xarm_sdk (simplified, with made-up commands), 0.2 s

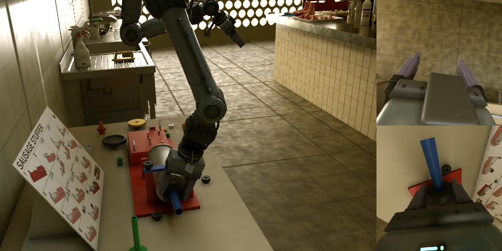R 22 -513 76, -35 13 -93, -93 0 36, 59. L 466 272 346, 64 6 -77, -3 -99 -10, 94. Base. Camera -101 -1440 643, 17 91 -37, 98 -20 -4
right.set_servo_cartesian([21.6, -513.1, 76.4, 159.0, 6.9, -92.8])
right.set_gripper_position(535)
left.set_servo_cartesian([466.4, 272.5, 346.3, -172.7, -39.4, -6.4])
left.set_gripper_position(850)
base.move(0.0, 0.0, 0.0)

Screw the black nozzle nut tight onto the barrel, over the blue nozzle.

right.set_servo_cartesian([21.1, -500.5, 73.6, 151.6, 7.8, -94.1])
right.set_gripper_position(411)
left.set_servo_cartesian([466.3, 274.9, 346.9, -172.6, -39.4, -6.5])
base.move(0.0, -0.2, 0.0)
